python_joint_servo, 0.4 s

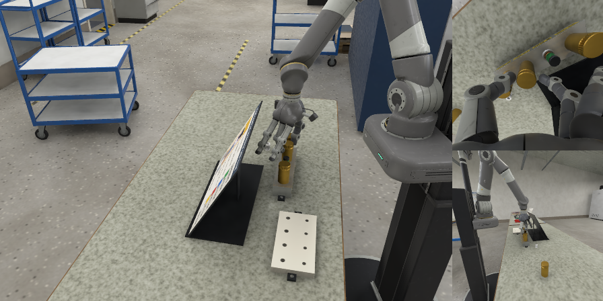R joints 73 24 52 136 -46 39 -45, 390 -158 119, 0 0 -100, 74 67 0, 46, tips 0 -36 176, 30 125 157, 0 33 178, -30 125 157. Torso joints 856. Base. Camera 652 1032 854, -3 -84 -54, -100 5 -2
arm.servo_j([1.278, 0.425, 0.910, 2.371, -0.803, 0.686, -0.785])
arm.gripper.move(0.046)
arm.move_thumb(0.000, -0.036, 0.176)
arm.move_index(0.030, 0.125, 0.157)
arm.move_middle(0.000, 0.033, 0.178)
arm.move_ring(-0.030, 0.125, 0.157)
torso.move(0.856)
base.move(0.000, 0.000, 0.000)

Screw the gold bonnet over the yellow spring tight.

arm.servo_j([1.277, 0.425, 0.909, 2.371, -0.802, 0.686, -0.783])
arm.gripper.move(0.035)
arm.move_thumb(0.000, -0.030, 0.176)
arm.move_middle(0.000, 0.028, 0.178)
arm.move_ring(-0.030, 0.124, 0.158)
